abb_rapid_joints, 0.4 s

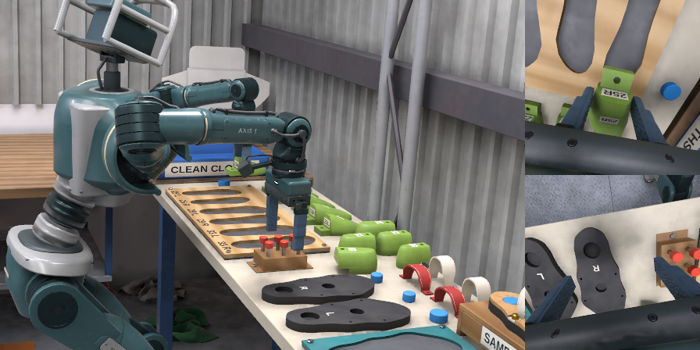R joints 47 122 -45 121 112 -85 7, 250 -481 115, 0 0 -100, 1 100 0, 110. L joints 88 42 -75 108 92 -103 64, 433 164 88, 1 0 -100, 3 100 0, 51. Torso joints 254. Base. Camera -469 -1900 633, 41 88 -24, 91 -41 5
T_ROB_R: MoveAbsJ [47.1,121.7,-44.6,121.0,111.7,-84.8,7.4], vmax, fine, tool0;
T_ROB_R: g_MoveTo 110.0;
T_ROB_L: MoveAbsJ [88.3,42.1,-75.3,107.8,92.5,-102.9,64.3], vmax, fine, tool0;
T_ROB_L: g_MoveTo 51.2;
Set_torso [253.7];
Set_base [0.0,0.0,0.0];

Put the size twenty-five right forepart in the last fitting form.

T_ROB_R: MoveAbsJ [47.1,121.7,-44.9,121.2,111.5,-84.5,7.5], vmax, fine, tool0;
T_ROB_L: MoveAbsJ [89.3,36.2,-78.8,120.0,94.8,-99.1,80.8], vmax, fine, tool0;
T_ROB_L: g_MoveTo 41.4;
Set_torso [255.3];
Set_base [-0.1,0.0,0.0];
